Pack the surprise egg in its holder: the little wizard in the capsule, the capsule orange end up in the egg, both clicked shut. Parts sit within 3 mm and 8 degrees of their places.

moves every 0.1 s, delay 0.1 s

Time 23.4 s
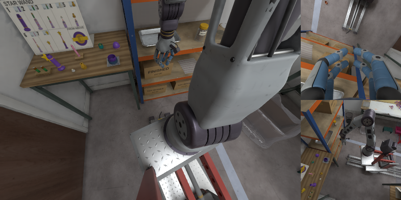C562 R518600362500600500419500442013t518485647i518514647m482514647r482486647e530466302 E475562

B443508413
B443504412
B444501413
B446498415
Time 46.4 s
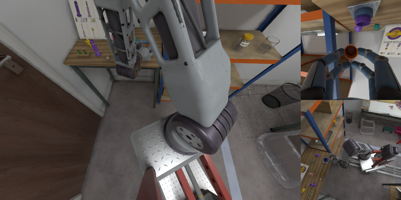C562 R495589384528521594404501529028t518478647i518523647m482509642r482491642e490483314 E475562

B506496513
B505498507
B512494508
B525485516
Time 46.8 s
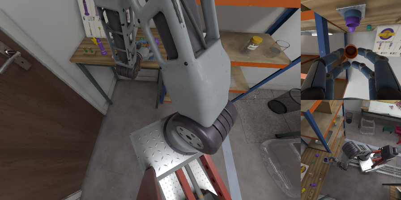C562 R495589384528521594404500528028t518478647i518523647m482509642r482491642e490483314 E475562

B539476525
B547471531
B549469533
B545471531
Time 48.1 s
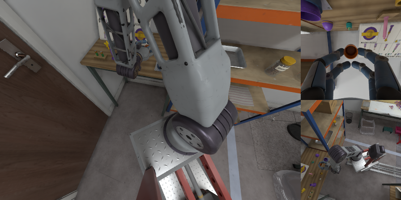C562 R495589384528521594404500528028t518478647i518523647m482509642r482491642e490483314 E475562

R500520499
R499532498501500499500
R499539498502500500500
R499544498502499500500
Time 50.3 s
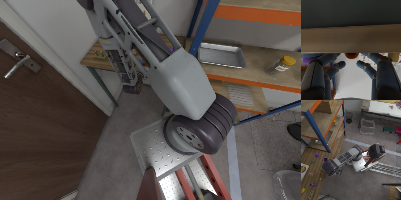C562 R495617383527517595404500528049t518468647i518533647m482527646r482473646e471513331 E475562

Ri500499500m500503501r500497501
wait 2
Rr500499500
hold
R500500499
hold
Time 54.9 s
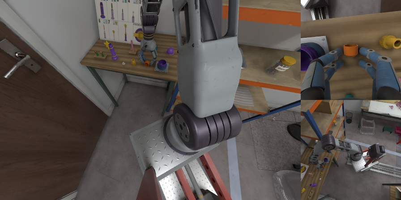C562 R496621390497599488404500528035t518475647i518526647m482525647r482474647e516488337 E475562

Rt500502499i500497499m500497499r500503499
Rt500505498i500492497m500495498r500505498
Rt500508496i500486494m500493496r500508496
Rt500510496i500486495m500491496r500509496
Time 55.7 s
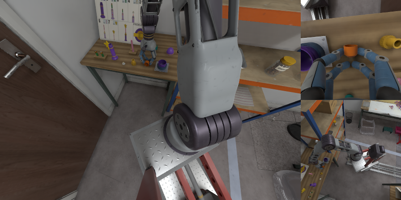C562 R496621390497599488404500528028t518479646i518522646m482508642r482492642e516488337 E475562

hold
R500497499504500499500
R500495499508500498500
R499493498513500496500
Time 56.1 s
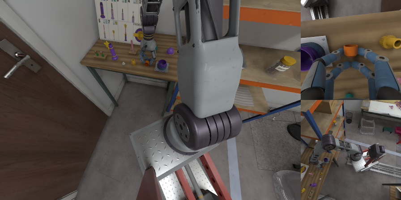C562 R496620390498600494404500528028t518479646i518522646m482508643r482492642e516486335 E475562

R499494497516501495500
R499493496518500494500
R500495497519500494500
R498496497517500495500
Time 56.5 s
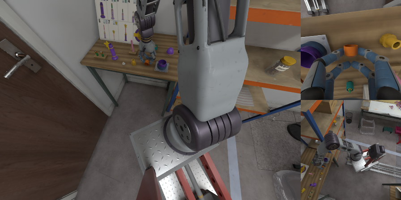C562 R496618389506598518404500528028t518479646i518522646m482507643r482492642e514480326 E475562

R498497496515500496500
R499497497513500496500
R499498497512500496500
R499498498512500496500
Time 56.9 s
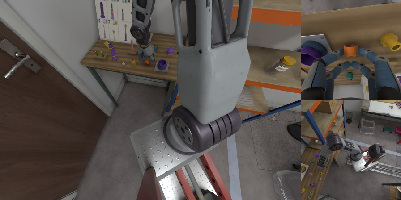C562 R496617388511593536404500528028t518479646i518522646m482507643r482492642e511478322 E475562

R499498497513500496500
R500499497514500496500
R499499497516500495500
R498499497518500495500
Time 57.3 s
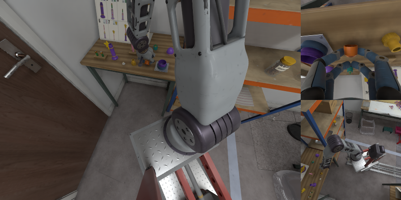C562 R496616387516583553404501528028t518479646i518522646m482507643r482492642e507478320 E475562

R497499496520500495500
R498501496520500495500
R498501496519500495500
R498502495519500494500
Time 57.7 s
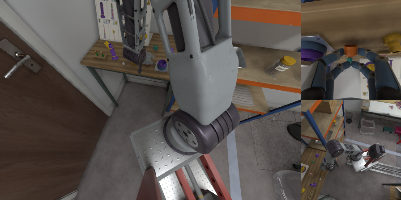C562 R495615386522562575404500528028t518479646i518522646m482507643r482492642e497484321 E475562

R498503495519501494500
R499504495519501494500
R500504496519500494500
R499505496519500494500
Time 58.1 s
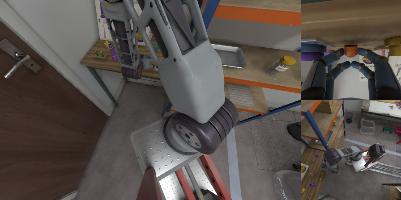C562 R495616385526542587404500528028t518479646i518522646m482507643r482492642e483495326 E475562

R499506496519500494500
R499506496516500495500
R500506497512500496500
R500504498507500498500
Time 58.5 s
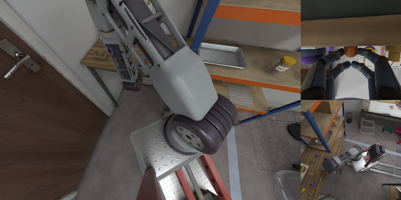C562 R494617384527520594404500528028t518479646i518522646m482507643r482492642e472511331 E475562

Rt500509498i500488497
Rt500503499i500495499
Rt500499500i500501500
Rm500501500r500499500
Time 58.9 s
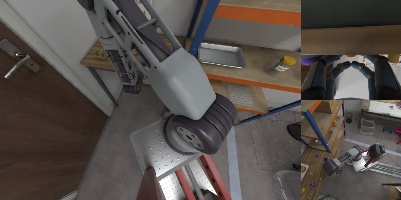C562 R494618384527517595404500528030t518477647i518523647m482507643r482492642e471513332 E475562

Rm500502500r500498500
Rt500499499i500500499
Rt500498499i500502499m500503500r500497500
Rt500493500i500506500m500510502r500490502
Rt500491500i500510500m500518503r500482503
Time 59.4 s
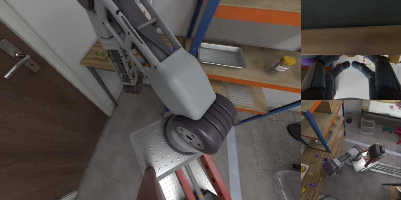C562 R495618384527517595404500528036t518474646i518526646m482512643r482488643e471513332 E475562

Ri500508500m500519503r500482503
Rt500497500i500504500m500514502r500487502
Ri500499500m500508501r500493501
hold
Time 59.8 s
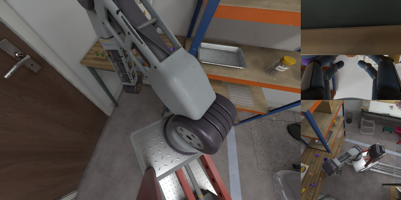C562 R495618384527517595404500528050t518467646i518534646m482529646r482471646e471513332 E475562

Rt500501500
hold
Rr500499500
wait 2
R500499501497500501500
R500499502493500502500
R501498503487500504500
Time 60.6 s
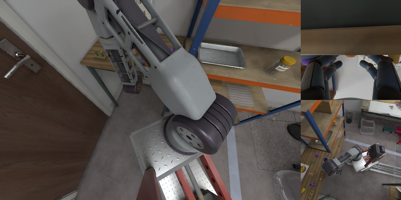C562 R495618384527522594404500528048t518468646i518532646m482531646r482468646e473510331 E475562

R501498503483500505500
R501496503481500506500
R501498504480500506500
R501498504480500506500
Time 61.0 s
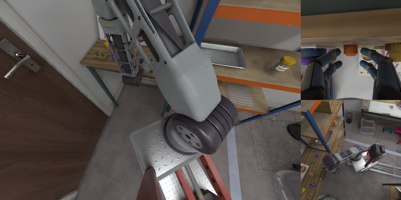C562 R495618385525543587404500528048t518468646i518532646m482531646r482468646e485495326 E475562

R501499505481500506500
R502499504481500506500
R502499505480500506500
R501499504480500506500
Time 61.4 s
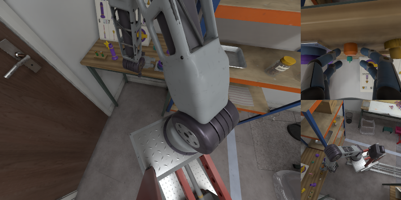C562 R495618386521566572404500528048t518468646i518532646m482531646r482468646e498484322 E475562

R501500504480500506500
R502501504481500505500
R502500504482500505500
R500501504484500505500
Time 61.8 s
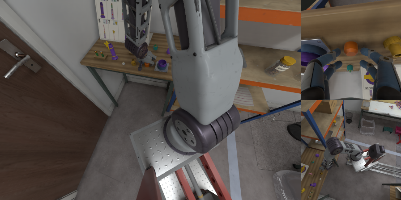C562 R496619387516584551404501529048t518468646i518532646m482531646r482468646e507480322 E475562

R500500503486500505500
R501501503488500504500
R501501502489499503500
R501502502488499503500
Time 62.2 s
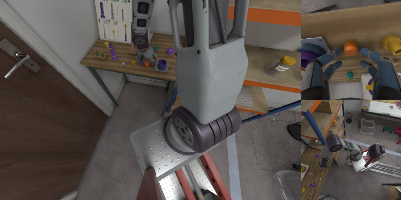C562 R496619388510593535404500529048t518468646i518532646m482531646r482468646e511479323 E475562

R501502502487500504500
R502502502485500505500
R501503502483500505500
R500503502483500505500
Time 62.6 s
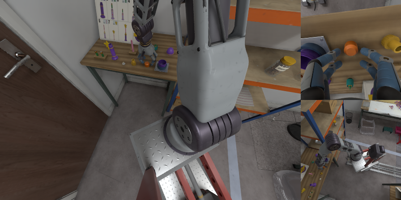C562 R496620389505599516404500528048t518468646i518532646m482531646r482468646e514482328 E475562

R499502502487500505500
R499501501492499503500
hold
R500500500499500500500
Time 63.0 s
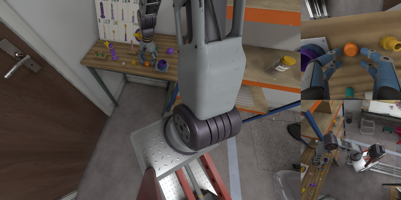C562 R495621389500600500404500528048t518468646i518532646m482531646r482468646e515485332 E475562

hold
hold
R500500499
R500500498t500501500i500499500m500499500r500501500
Rt500505500i500495500m500495500r500504500
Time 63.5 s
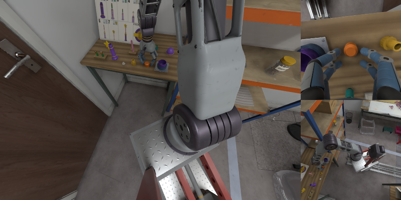C562 R496621388500600500404500528047t518468646i518532646m482531646r482468646e515484332 E475562

Rt500508500i500492500m500492500r500508500
Rt500510500i500489500m500489500r500511500
Rt500511500i500489500m500489500r500511500
Rm500493500
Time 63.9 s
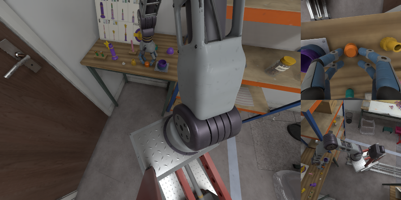C562 R496621388500600500404500528031t518477647i518524647m482523646r482477646e515484332 E475562

Rt500503499i500495498m500497499r500503499
R500501500t500506497i500488495m500493497r500506497
Rt500510495i500483493m500489495r500510495
Ri500485495m500491496
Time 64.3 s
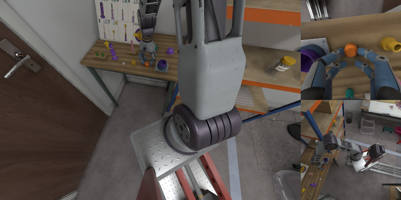C562 R496621388500600500404500528029t518478647i518522646m482513644r482486643e515484332 E475562

Rt500514496i500483495m500492497r500508498
hold
Ri500482495
R500498500t500512496i500481494
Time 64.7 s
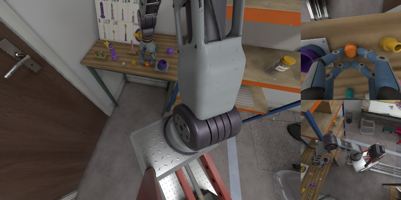C562 R496621388500600500404500528028t518479646i518523646m482507641r482493642e515484332 E475562

R501490501500498500500
R502480505500495500500
R505473518500490500500
R509473531500485500500
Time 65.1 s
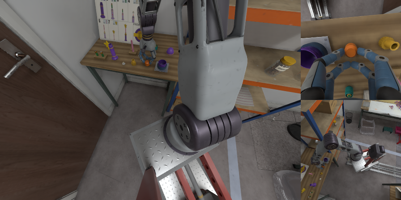C562 R496614391500600500402500521027t518479647i518522647m482507641r482493642e517482330 E475562

R513477543500482500500
R516484549500481500500
R516492553500481500500
R516495554500481500500
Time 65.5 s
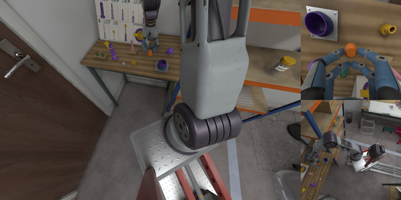C562 R501607407500600500400500499027t518479647i518522647m482507641r482493642e521487337 E475562

R515499551500482499500
R514502546500482499500
R511504536501482500500
R508503525501482500500
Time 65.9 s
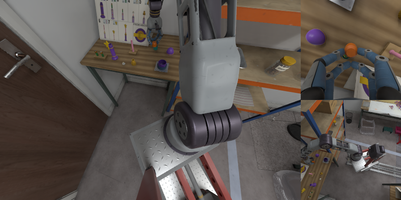C562 R507607427500600499404500473027t518479647i518522647m482507641r482493642e523498348 E475562

R504501513501488500500
hold
R500500500
hold
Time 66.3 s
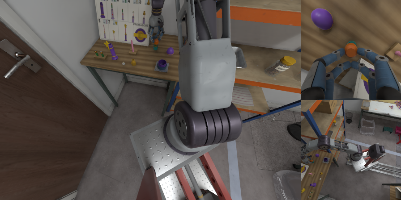C562 R508607432500600500409500460027t518479647i518522647m482507641r482493642e523501350 E475562

hold
hold
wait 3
R499504496507500501500
R499508492514500502500
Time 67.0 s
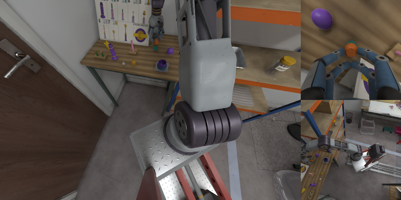C562 R508608432500600501408500460027t518479647i518522647m482507641r482493642e523499349 E475562

R499510491518500503500
R500511496517500503500
R500507500511500502500
R500503502505500501500
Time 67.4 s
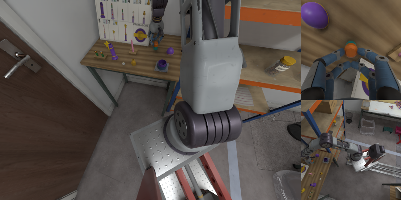C562 R508612430496597524408506460028t518479647i518523647m482507641r482493642e524492343 E475562

R499501503
R500501503499500500500
R499503504493500499500
R500504505487500498500
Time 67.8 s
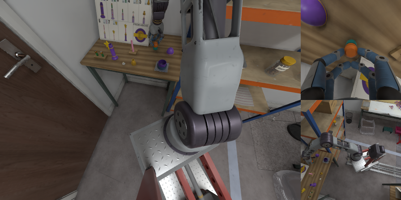C562 R508612432496597524408506460028t518478647i518523647m482507641r482493642e524494344 E475562

R499504506483500497500
R500504505483500497500
R499503503488500498500
hold
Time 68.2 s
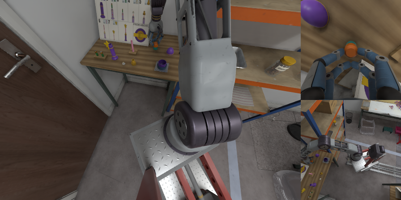C562 R508614433500600501408500460028t518478647i518523647m482507641r482493642e523503352 E475562

hold
hold
hold
R500502500t500516494i500476491m500494497r500506497
R500504500t500517493i500475490m500493497r500507496
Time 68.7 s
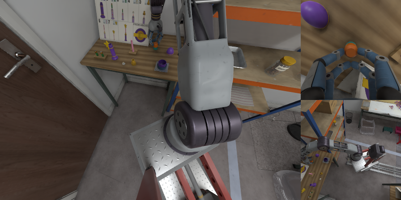C562 R507614433500600500408500460028t518479647i518523647m482506641r482493642e522504353 E475562

R500505500m500493497
R500505500
R500507500
R500508500
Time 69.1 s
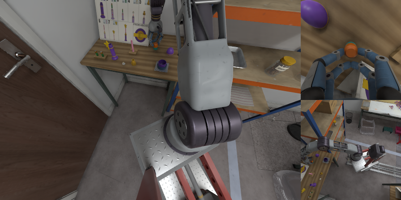C562 R507615433500600500408500460028t518479646i518522646m482506641r482494641e522504353 E475562

hold
hold
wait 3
R500497499
R501487497
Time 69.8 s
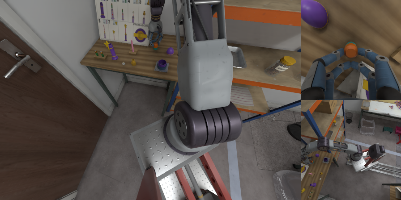C562 R507615433500600500408500460028t518479646i518522646m482506641r482494641e522504353 E475562

R503475489
R505468478
R507471465
R509479456
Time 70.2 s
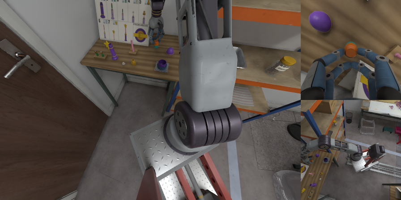C562 R509605427500600501408500460028t518479646i518522646m482506641r482494641e524494344 E475562

R511486451
R511491449
R511495448
R511497449
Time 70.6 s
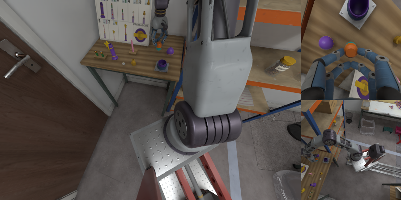C562 R514600404500600501408500460028t518479646i518522646m482506641r482494641e527480329 E475562

R511500452
R510502457
R507503467
R505502477
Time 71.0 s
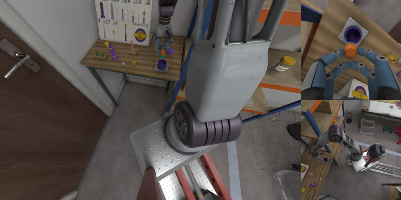C562 R518600387500600501408500460028t518479646i518522646m482506641r482494641e529473318 E475562

R502502489
R501500496
hold
hold
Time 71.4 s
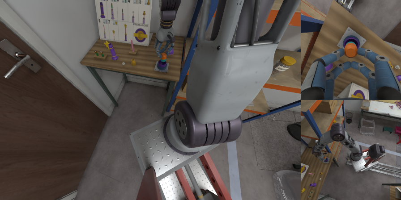C562 R519601384500600501408500460028t518479646i518522646m482506641r482494641e530472317 E475562

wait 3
R499508501
R497515502
R497522502
R499522501
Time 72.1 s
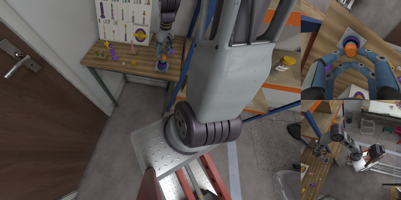C562 R518605384500600500408500460028t518479646i518522646m482506641r482494641e529474320 E475562

R500520500
R500513500
R500506500
R500502500
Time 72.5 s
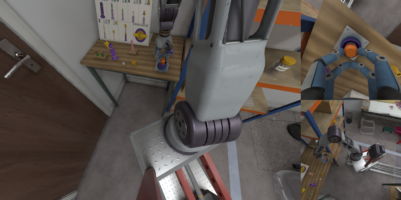C562 R518612385500600500408500460028t518479646i518522646m482506641r482494641e528477324 E475562

hold
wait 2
Rt500509498i500487497m500497499r500503499
Rt500499500i500499500m500499500r500501500
Ri500501500m500501500r500499500
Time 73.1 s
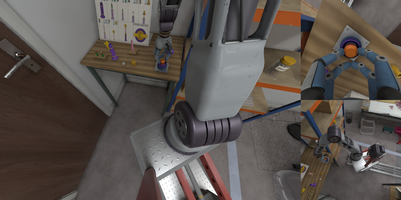C562 R518612385500600500408500460030t518478647i518523647m482506641r482493642e528477324 E475562

hold
Rt500500499m500501500r500499500
Rt500499500i500501500m500501500r500499500
Rt500495500i500504500m500505501r500495501
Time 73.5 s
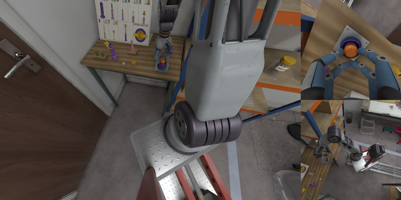C562 R518612385500600500408500460033t518476646i518525647m482507642r482492642e528477324 E475562

Rt500493500i500507499m500515503r500485503
Rt500495500i500506500m500517504r500484504
Rt500499500i500503500m500515503r500486503
Ri500500501m500509502r500492502
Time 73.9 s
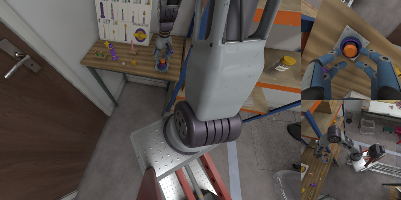C562 R518612385500600500408500460044t518470646i518531647m482524645r482475646e528477324 E475562

Ri500498500m500505501r500495501
hold
hold
R501491502
R505483507t500498500i500502500m500503500r500497500
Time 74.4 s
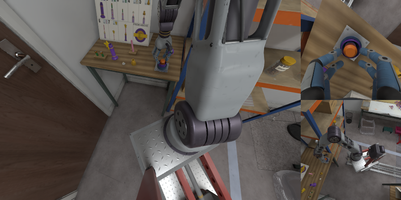C562 R518610385500600500408500460042t518471646i518529647m482528646r482472646e528476324 E475562

R514484522t500495500i500505500m500507500r500493500
R523492537t500492500i500508500m500509500r500491500
R528499546
R530502548
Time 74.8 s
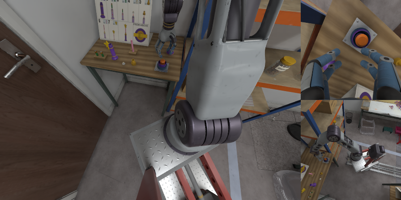C562 R526606398499600500408500460055t518464646i518535647m482535646r482464646e532479329 E475562

R529506547
R527507543
R520508533
R514508522
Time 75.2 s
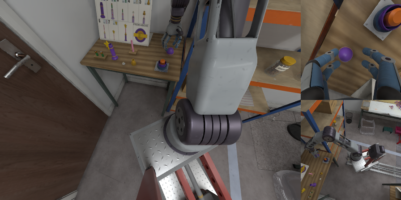C562 R537610416499600500408499460058t518463646i518537647m482537646r482463646e537489340 E475562

R506505511
hold
hold
hold
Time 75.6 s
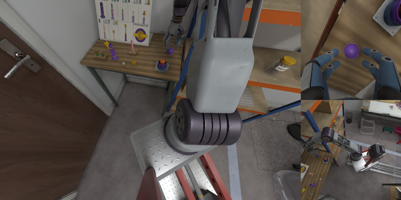C562 R538610418500600500408500460058t518463646i518537647m482537646r482463646e538491342 E475562

hold
R498507502
R497515503
R497522502
R499523501
